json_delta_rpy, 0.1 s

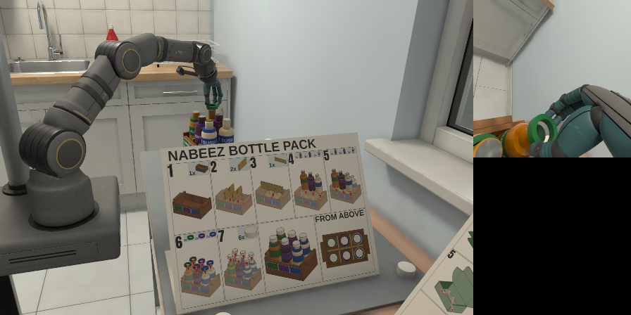R 506 436 187, 0 0 -100, 67 74 0, 34, tips 13 14 104, 18 62 105, 3 61 105. Base. Camera 219 -835 540, 26 88 -39, 96 -28 2

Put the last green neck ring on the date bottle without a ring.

{"arm": {"position": {"x": 0.0, "y": -0.2, "z": -5.8}, "grip": 0.24}}
